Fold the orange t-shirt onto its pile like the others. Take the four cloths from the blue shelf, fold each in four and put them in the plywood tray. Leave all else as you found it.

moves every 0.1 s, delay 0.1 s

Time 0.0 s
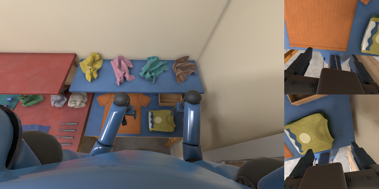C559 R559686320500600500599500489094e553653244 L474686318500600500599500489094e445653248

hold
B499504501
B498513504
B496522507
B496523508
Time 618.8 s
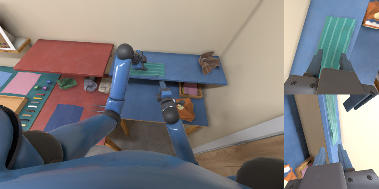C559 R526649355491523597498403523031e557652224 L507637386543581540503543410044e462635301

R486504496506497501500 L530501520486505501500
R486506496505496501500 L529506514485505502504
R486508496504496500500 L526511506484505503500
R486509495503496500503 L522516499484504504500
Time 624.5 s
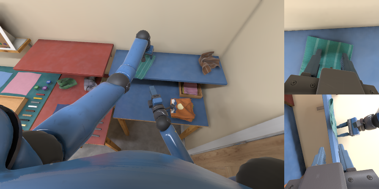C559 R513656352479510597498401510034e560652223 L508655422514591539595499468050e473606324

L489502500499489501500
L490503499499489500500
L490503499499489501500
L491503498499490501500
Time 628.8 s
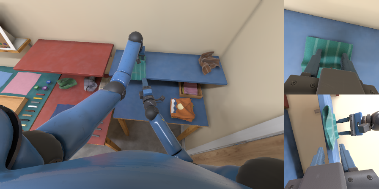C559 R501655367483510598498401510039e551653240 L492655418503592539600500491050e467615320

R498500514
R498500510
R499500506
hold
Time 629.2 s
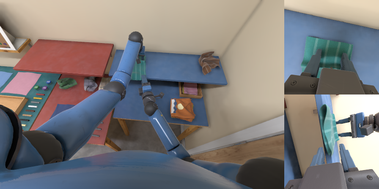C559 R500655372483511598498401510039e549653245 L492655418503592539600500491050e467615320

hold
R501500500500500500487
hold
hold
hold
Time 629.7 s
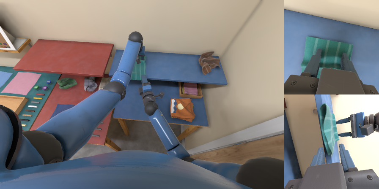C559 R500655373483511598498401510026e549653245 L492655418503592539600500491050e467615320

R500500500500500500487
hold
hold
hold
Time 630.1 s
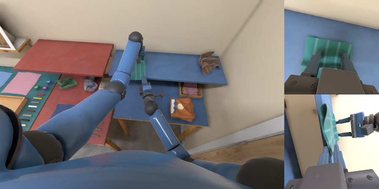C559 R500655373483510598498401510013e549653245 L492655418503592539600500491050e467615320

R499500501500500500486
hold
hold
hold
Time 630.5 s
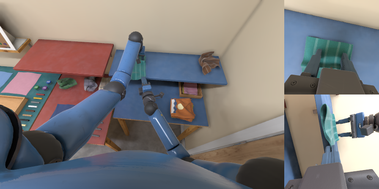C559 R500655373483510598498401510002e548653245 L492655418503592539600500491050e467615320

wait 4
L497493498501503501497
L494485496503506502500
L492478497507509503500
L489475497510511503500
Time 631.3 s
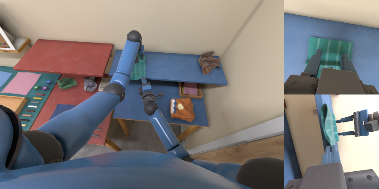C559 R500655372483511598498401510002e548653245 L490649417505590543599503483050e465618317

L486475496512512504500
L484478495512512504500
L483481492512511504500
L482483489512511504500
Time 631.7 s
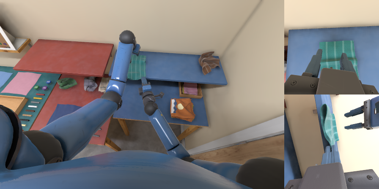C559 R500655373483510598498401510002e548653245 L483639415509581558594513467047e461627311

L480486486512511505500
L480488484513510506497
L481490481512510506500
L482492478511511507500
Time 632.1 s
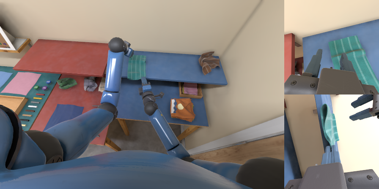C559 R500655373483510598498401510002e549653245 L475634408512571569587526457046e456635303

L484496476511511508500
L487501475510511509500
L490505474509511509500
L493510474507511509500
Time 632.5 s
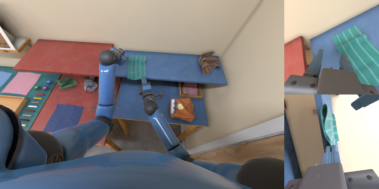C559 R500655373483510598498401510002e549653245 L468633396518560578572546448044e450645286

L497517474505512510497
L501522474504513511500
L504528474504513511500
L506531474505512510500
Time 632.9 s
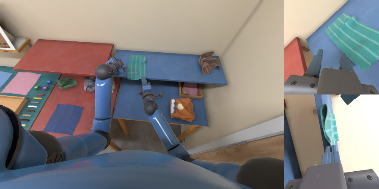C559 R500655373483510598498401510002e549653245 L467641386522558579555559441041e448649275

L506531473506512510500
L504529472508511510500
L503524474510509509500
L503518476512508508500
